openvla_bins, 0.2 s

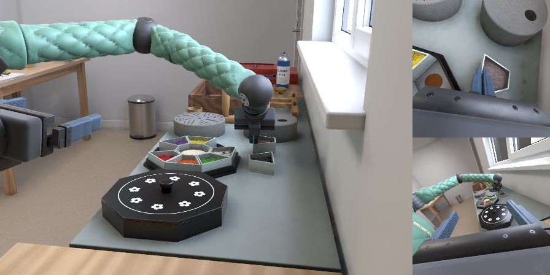R -206 -32 578, 31 -22 93, 94 21 -26, 110. L 141 3 1268, 6 58 81, 99 3 -10, 2. Camera 437, 0 -95 -30

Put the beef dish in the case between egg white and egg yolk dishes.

128 128 128 128 128 128 255 126 107 122 128 145 133 1
